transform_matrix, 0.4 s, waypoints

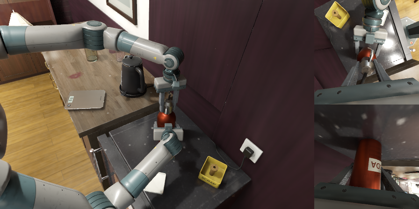R 728 -12 90, 40 76 -51, -88 47 0, 90. L 723 -21 219, 0 0 -100, -98 21 0, 49. Base. Camera 327 -573 855, 38 63 -68, 87 -49 4
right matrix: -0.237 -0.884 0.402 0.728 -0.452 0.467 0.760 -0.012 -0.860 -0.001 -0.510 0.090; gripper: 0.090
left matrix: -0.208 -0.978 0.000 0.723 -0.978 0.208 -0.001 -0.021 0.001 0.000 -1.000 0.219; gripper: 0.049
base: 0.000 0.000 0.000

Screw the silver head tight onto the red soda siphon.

right matrix: -0.238 -0.885 0.401 0.728 -0.450 0.466 0.762 -0.012 -0.861 0.001 -0.509 0.090; gripper: 0.080
left matrix: -0.938 -0.346 -0.001 0.723 -0.346 0.938 -0.002 -0.021 0.001 -0.001 -1.000 0.218; gripper: 0.039
